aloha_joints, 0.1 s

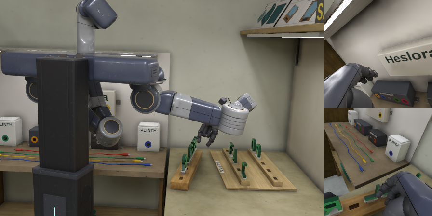R joints 80 79 -87 74 125 -92 -50, 390 -361 1029, -38 29 -88, 59 81 2, 25, tips 15 19 124, 15 75 125, 6 43 74, -10 40 66, -22 39 60. L joints -77 62 47 132 -95 -81 10, 387 228 1182, 34 20 -92, -53 -77 -36, 96, tips 15 12 123, 21 -106 124, 4 -106 125, -13 -107 122, -28 -104 102. Torso joints 634. Base. Camera -1126 -643 1462, 94 29 -19, 30 -95 3
[-1.337, 1.083, 0.812, 2.311, -1.662, -1.417, 0.181, 1.00, 0.015, 0.012, 0.123, 0.021, -0.106, 0.124, 0.004, -0.106, 0.125, -0.013, -0.107, 0.122, -0.028, -0.104, 0.102, 1.402, 1.385, -1.511, 1.291, 2.183, -1.607, -0.874, 0.26, 0.015, 0.019, 0.124, 0.015, 0.075, 0.125, 0.006, 0.043, 0.074, -0.010, 0.040, 0.066, -0.022, 0.039, 0.060, 0.634, 0.000, 0.000, 0.000]

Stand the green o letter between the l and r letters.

[-1.337, 1.081, 0.814, 2.312, -1.660, -1.417, 0.182, 1.00, 0.015, 0.012, 0.123, 0.021, -0.106, 0.124, 0.004, -0.106, 0.125, -0.013, -0.107, 0.122, -0.028, -0.104, 0.102, 1.409, 1.393, -1.513, 1.248, 2.190, -1.517, -0.798, 0.26, 0.015, 0.019, 0.124, 0.015, 0.074, 0.125, 0.006, 0.044, 0.074, -0.010, 0.040, 0.066, -0.021, 0.039, 0.060, 0.634, 0.000, 0.000, 0.000]
